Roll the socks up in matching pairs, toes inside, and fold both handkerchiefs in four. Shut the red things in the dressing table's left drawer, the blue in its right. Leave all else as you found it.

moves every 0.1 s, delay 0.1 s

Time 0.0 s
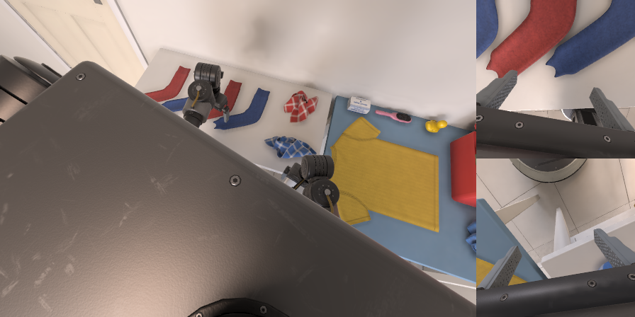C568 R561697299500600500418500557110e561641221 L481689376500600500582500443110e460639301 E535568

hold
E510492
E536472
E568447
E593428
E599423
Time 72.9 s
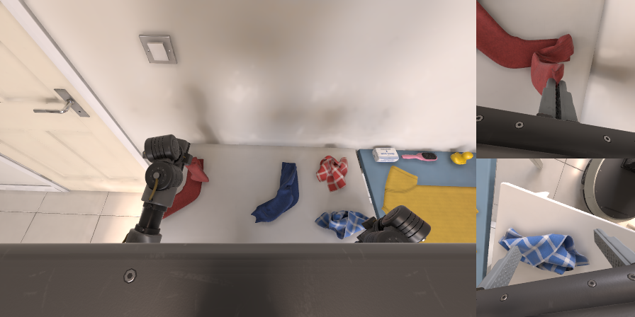C560 R610691280500600500414500449110e560642221 L457674346508595532527467591004e442643256 E500560

L493509485496507502500
L491512481495508502500
L489513480494509503500
L490513480493510503500
L489514481494510503500
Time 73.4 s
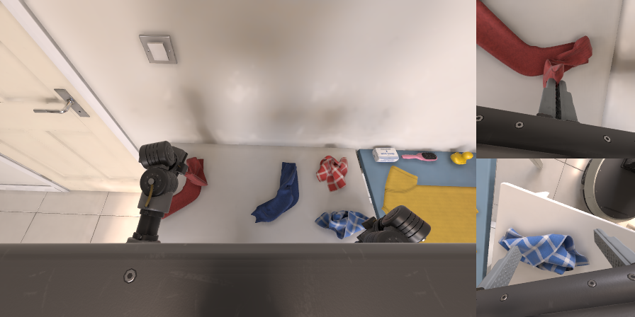C560 R610691280500600500414500449110e560642221 L452680337508597522541476588004e442644250 E500560

L488515482495510502500
L488514483495510502500
L488514483495509503500
L487515484496509503500
L486516485496510503500
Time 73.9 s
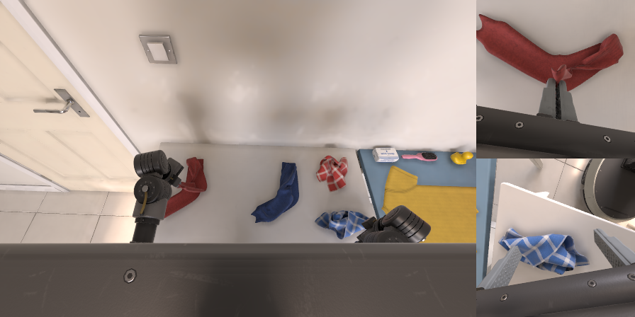C560 R610691280500600500414500449110e560642221 L445688327507599512558487580004e443644245 E500560

L486516485496510503500
L486515485496510503500
L486515486496509503500
L486516486497509503500
L486516487497509502500
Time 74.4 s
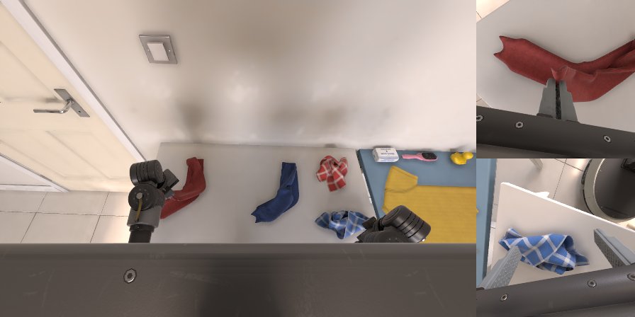C560 R610691280500600500414500449110e560642221 L438697320503600504572495569004e441644240 E500560

L485516488498509502500
L486516488498509502500
L486516488498508502500
L488513491498507501500
L491509494498505501500
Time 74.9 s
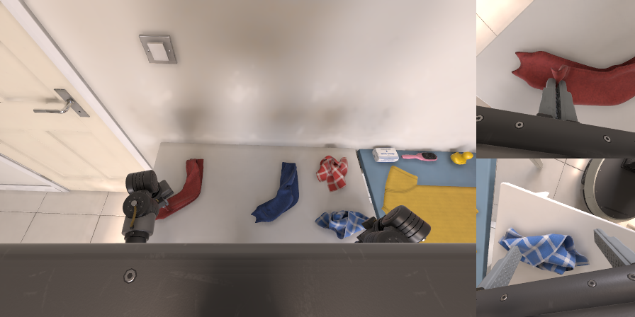C560 R610691280500600500414500449110e560642221 L431704314501600501581499559004e440644237 E500560

L496505497
L498501499500501501500
hold
hold
hold
hold
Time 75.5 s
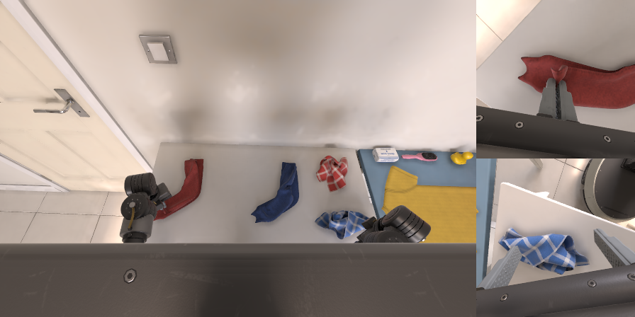C560 R610691280500600500414500449110e560642221 L430705314500600500582500557004e439644237 E500560

L500503499500502500500
L499506498500503500500
L498507497500504499500
L498507497500504499500
L499507498500504500500
L499506498500504500500
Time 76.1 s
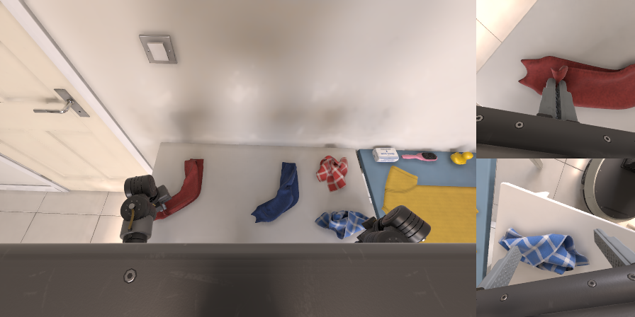C560 R610691280500600500414500449110e560642221 L429709313501600500585500552004e440644236 E500560

hold
hold
L500500500
hold
L500501500
L500502500
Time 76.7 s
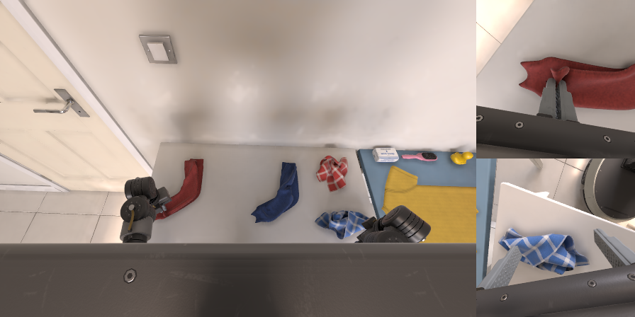C560 R610691280500600500414500449110e560642221 L429710312501600500587500550004e441644236 E500560

L500503500
L500503500
L500503500
L500503500
L500503500
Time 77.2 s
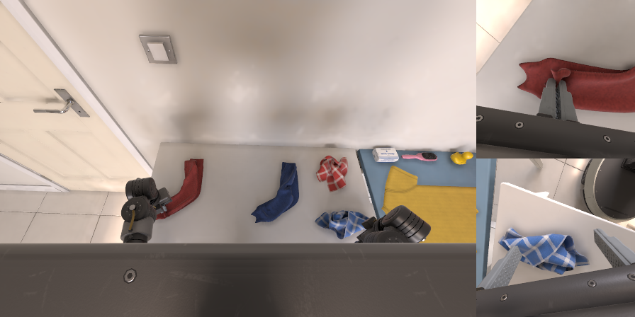C560 R610691280500600500414500449110e560642221 L429712312501600500587500550004e441644236 E500560

L500504500
L500504500
L500499500
hold
hold
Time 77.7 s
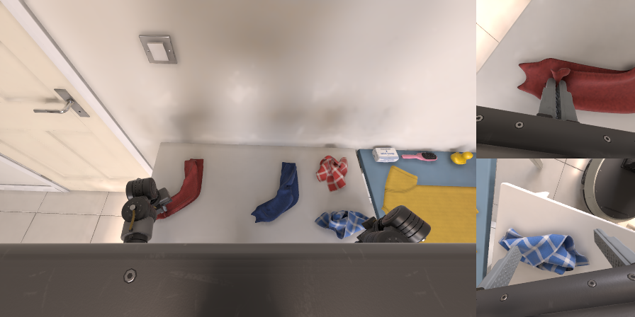C560 R610691280500600500414500449110e560642221 L429712312501600500587499550004e441644236 E500560

hold
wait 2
L498500499500500500510
L497500498
L496501498
L496501498500500500516
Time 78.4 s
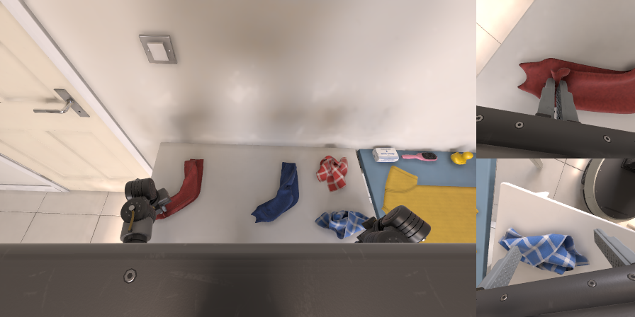C560 R610691280500600500414500449110e560642221 L428712312501600500587499550020e441644236 E500560

L497500498
L497500498500500500507
L496500498
L496500498500500501507
L496500498
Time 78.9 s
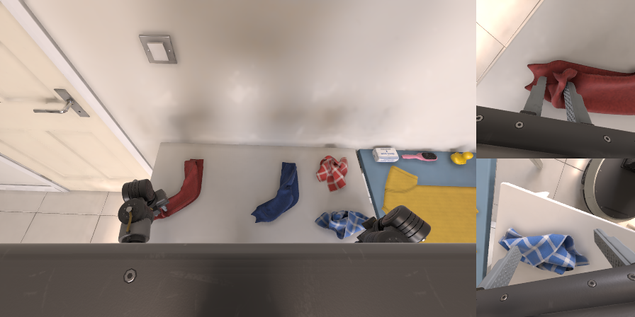C560 R610691280500600500414500449110e560642221 L426712311500600500587500550036e441644235 E500560

L496500498500500500507
L497500498
L497500498
hold
hold
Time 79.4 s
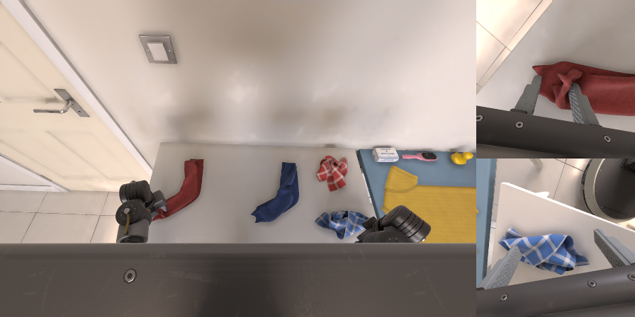C560 R610691280500600500414500449110e560642221 L424712310500600500587500550043e441644235 E500560

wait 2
L500502500
L500503500
L500503500
L500503500500500500495
hold
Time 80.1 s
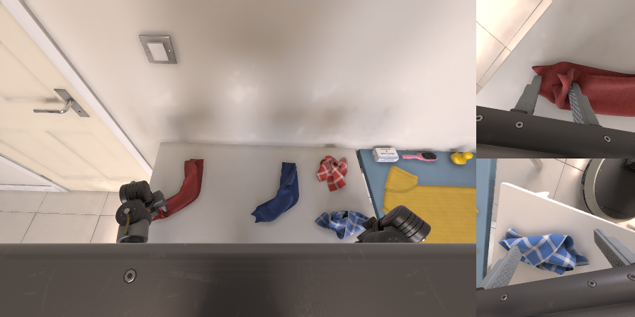C560 R610691280500600500414500449110e560642221 L424712310500600500587499550043e441644235 E500560

hold
hold
L499503499500500500495
hold
hold
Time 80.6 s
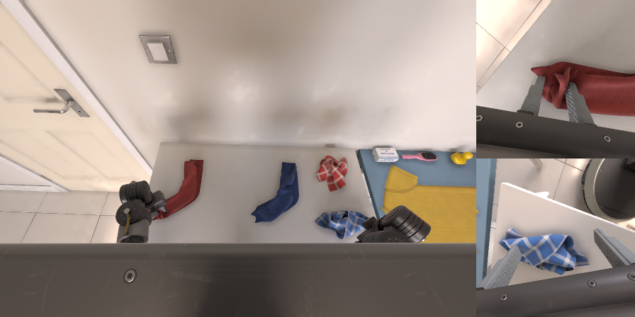C560 R610691280500600500414500449110e560642221 L424712310501600501587499550033e442644235 E500560

L499502499499500501500
L499503499499500501495
hold
L499503498500500500495
hold
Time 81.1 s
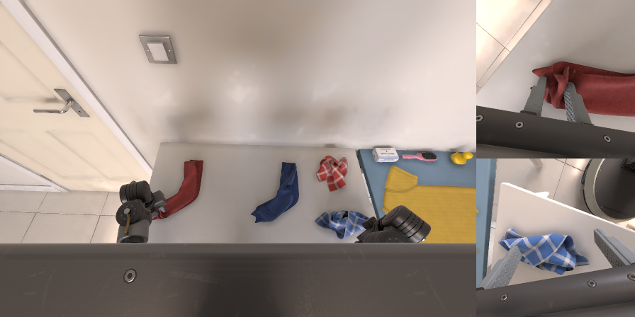C560 R610691280500600500414500449110e560642221 L424712310501600501587499550024e441644235 E500560

hold
L499502499
L499503499499500501495
hold
hold
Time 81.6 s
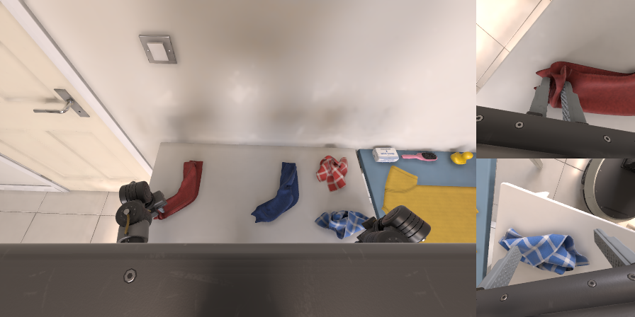C560 R610691280500600500414500449110e560642221 L424712310500600501587499550019e441644235 E500560

hold
L499502499499500500495
hold
L499503499
hold
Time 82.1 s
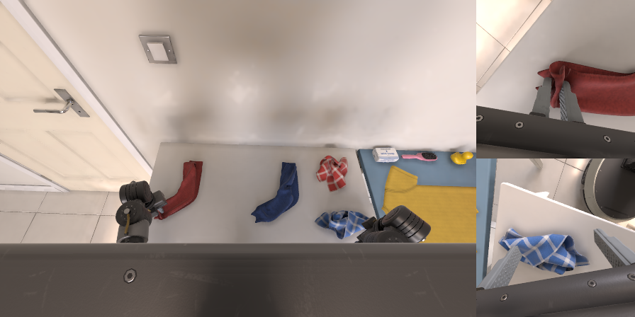C560 R610691280500600500414500449110e560642221 L425712310501600501587499550015e441644235 E500560

L499503499500500500496
hold
L499503499499500500497
hold
hold
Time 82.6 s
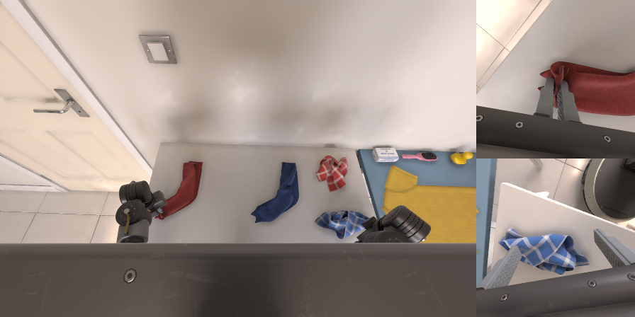C560 R610691280500600500414500449110e560642221 L424712310501600500587499550008e441644235 E500560

hold
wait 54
L499499499499499503500
L500495500497499505500
L501492501495500507500
L502489502494500509500
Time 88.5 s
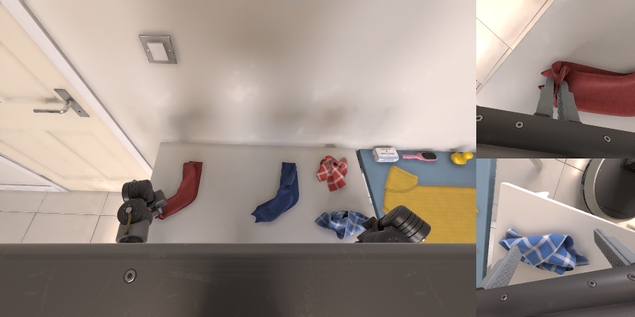C560 R610690280500600500414500449110e560642221 L425710310494600497586506550008e434644235 E500560

L503491501494500510500
L503494501494500510500
L504496502494500510500
L504496502494500510500
L504496502493500510500
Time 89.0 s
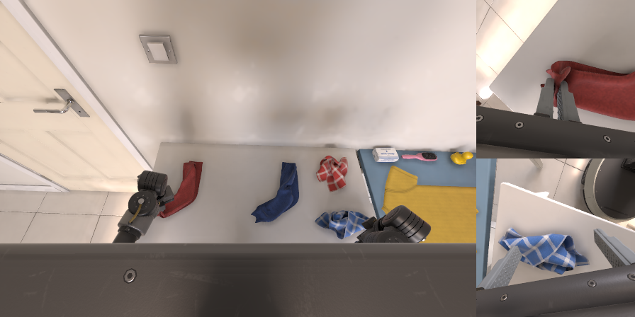C560 R610691280500600500414500449110e560642221 L427707311474595485582530548008e420642244 E500560

L505496503493500510500
L505497503494500510500
L505498503494500510500
L504498503494500510500
L505498503494500510500
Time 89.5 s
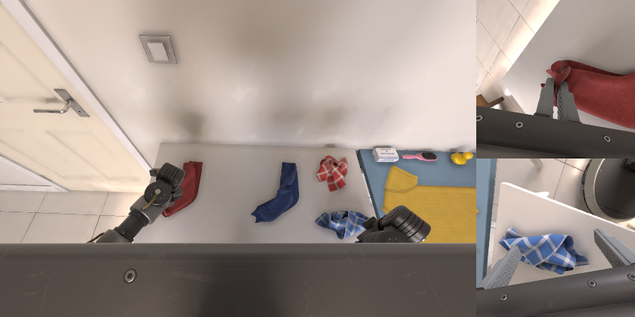C560 R610691280500600500414500449110e560642221 L429706312458587476575549544008e418640258 E500560

L505500502494500510500
L505501503494500510500
L505502503494500510500
L506503503494500510500
L505505503494500510500
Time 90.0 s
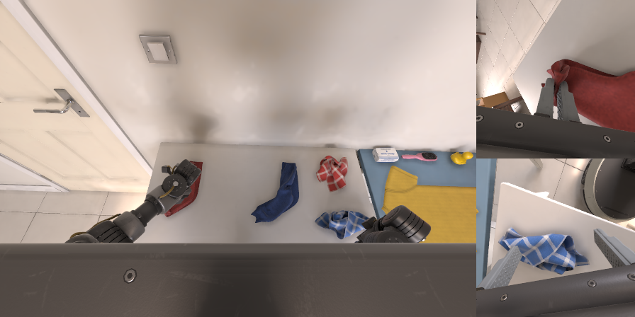C560 R610691280500600500414500449110e560642221 L432707314441573466563568537008e425638270 E500560

L506506503494500509500
L505505503495500508500
L503503502497500506500
L501502501498500503500
L501501500
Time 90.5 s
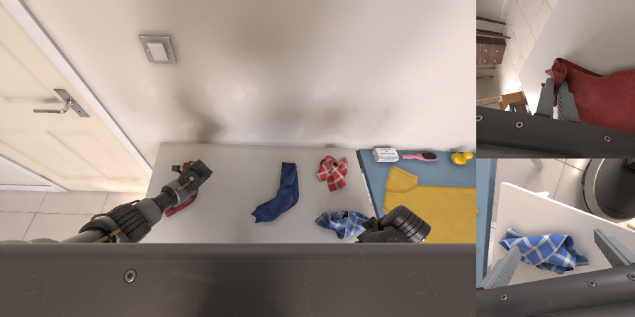C560 R610691280500600500414500449110e560642221 L433709315433563461555577532008e434636278 E500560

hold
hold
L499499499501500499505
L498498499501500498510
L498498499501500498500
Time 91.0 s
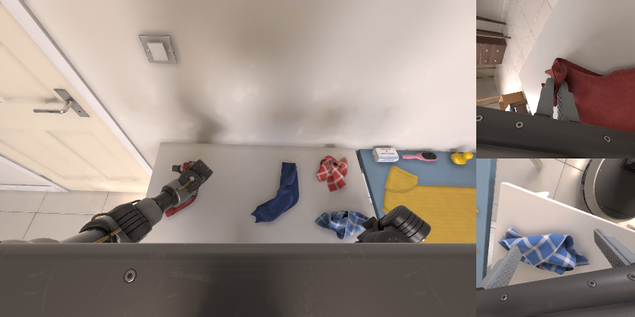C560 R610691280500600500414500449110e560642221 L433708315434565462556576532018e433636277 E500560

L498498499501500498512
L498498499
L498498499501500499500
L499499499501500499500
hold
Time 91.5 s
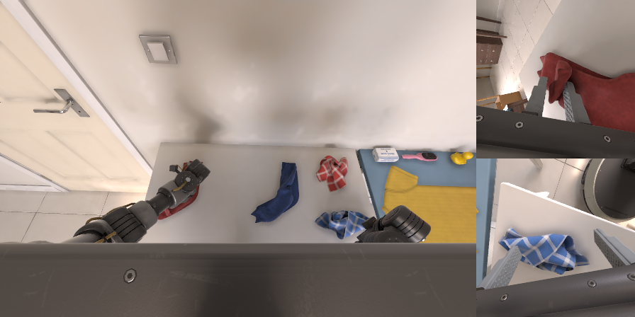C560 R610691280500600500414500449110e560642221 L432707314436567463558574534026e430637275 E500560

hold
hold
L505498503501500497500
L510496506503500494504
L514495508506500490500
L515494508507500487500
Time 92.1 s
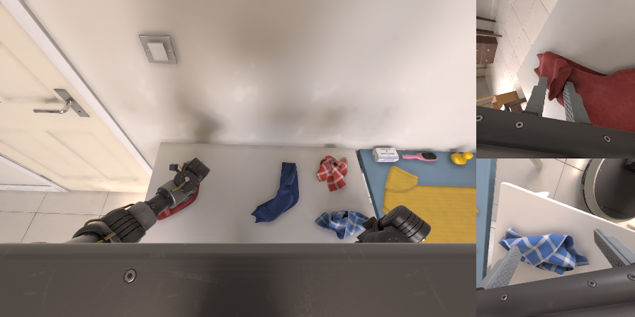C560 R610691280500600500414500449110e560642221 L435706316440572465562569536030e429637273 E500560

L511494506508500486500
L506494504508500487504
L503495502508500487500
L502495501508500486500
L501495500508500486500
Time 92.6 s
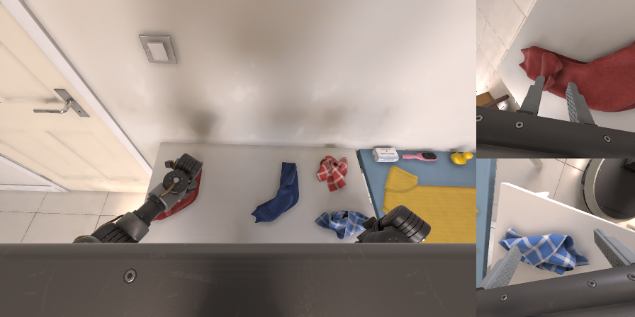C560 R610691280500600500414500449110e560642221 L440703318461589477577546544034e425641262 E500560

L500494500508500486503
L499494499508500487500
L497495498508500487500
L495495497508500486500
L492495496508500487503
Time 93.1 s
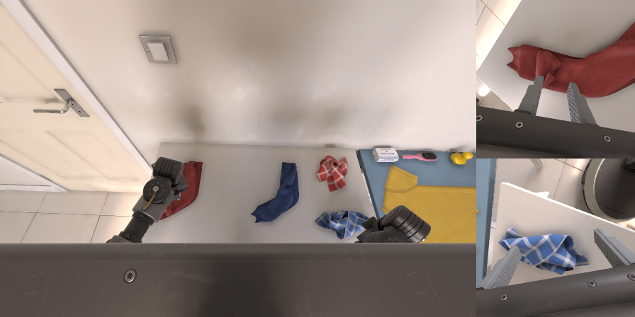C560 R610691280500600500414500449110e560642221 L439700318485598491585517549037e429644246 E500560

L492497496507500490500
L493498496505500493500
L496499497503500496500
hold
hold
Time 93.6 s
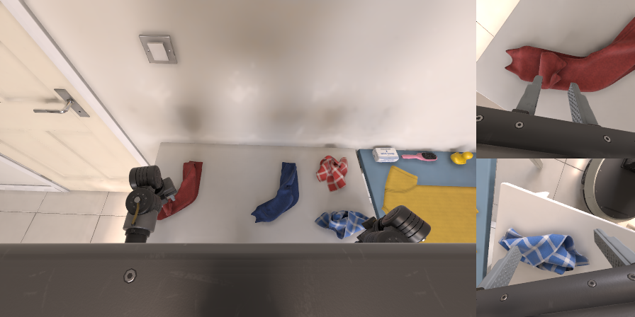C560 R610691280500600500414500449110e560642221 L436698316500600500587499550040e438644238 E500560

hold
L493500496
L486501491499499500497
L479502487
L476503486500499501500
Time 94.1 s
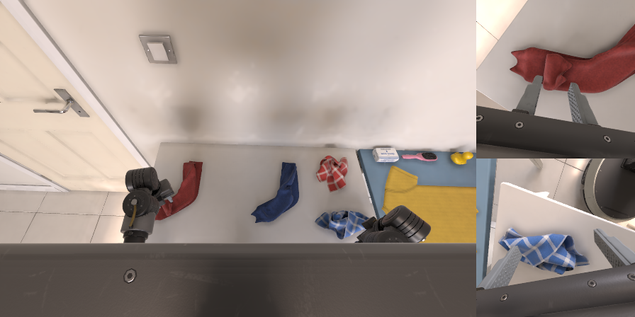C560 R610691280500600500414500449110e560642221 L432699314500600500586500550039e439644236 E500560

L477505486500499501500
L481507488500498500497
L487508492
L492510495500499501500
L497514498
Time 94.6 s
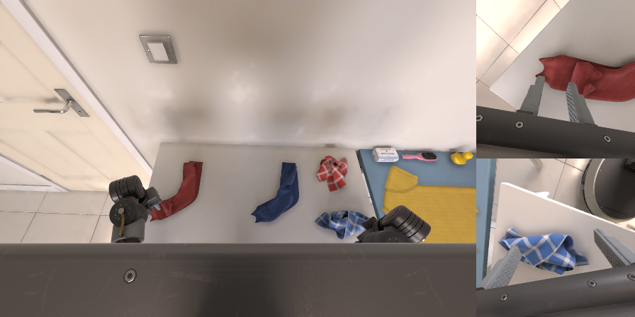C560 R610691280500600500414500449110e560642221 L422703308500600500585500552034e440644233 E500560

L500517500
L501517501
L502514501
L502508501
hold
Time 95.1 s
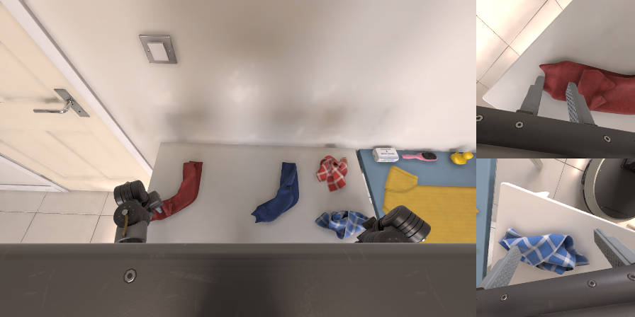C560 R610691280500600500414500449110e560642221 L422710308499600499585501553034e441644233 E500560

hold
hold
L500501500
L500502500
L500503500
L500504500
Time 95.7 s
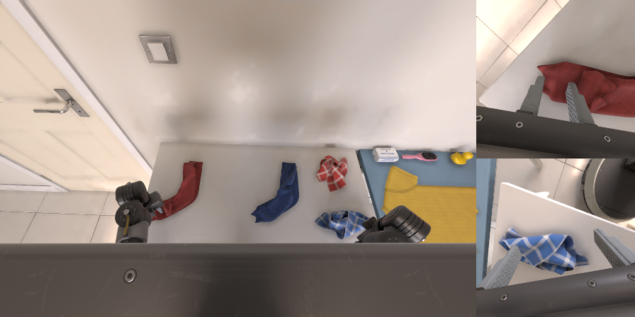C560 R610691280500600500414500449110e560642221 L422711308499600500585501553034e441644234 E500560

L500504500
L500504500
L500503500
L500503500
L500500500
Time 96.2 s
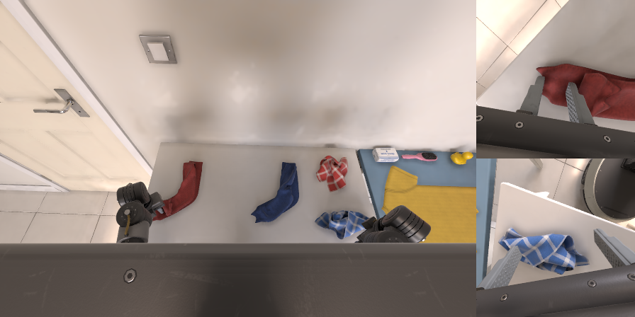C560 R610691280500600500414500449110e560642221 L422713308499600500585501553034e441644234 E500560

hold
hold
hold
hold
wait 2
L500502500
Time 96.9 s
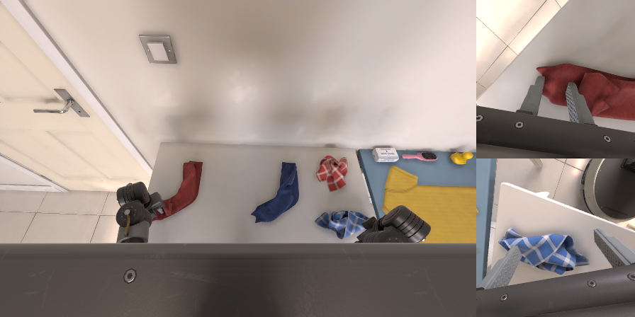C560 R610691280500600500414500449110e560642221 L422713308499600500585501553034e441644234 E500560

hold
L500502500
L500502500500500500495
hold
L500503500
hold
L499502499499500500495
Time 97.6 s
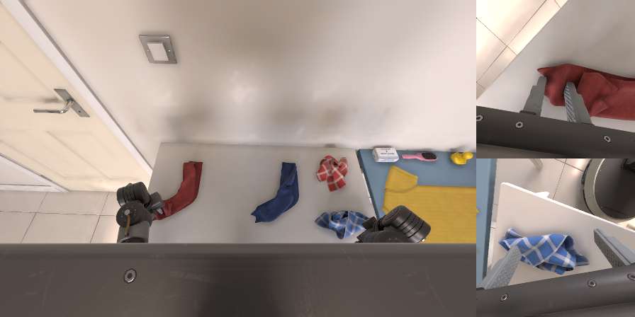C560 R610691280500600500414500449110e560642221 L422713308500600500585500553024e441644234 E500560

hold
L499503500
hold
L499503499500500500495
L499502500
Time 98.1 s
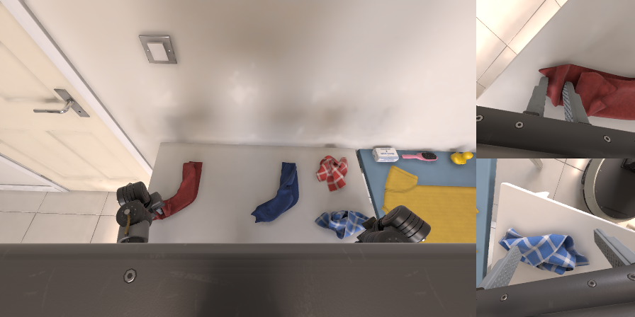C560 R610691280500600500414500449110e560642221 L422713308500600500585500553020e441644235 E500560

hold
L499503499
L499503499500500501495
hold
hold
hold
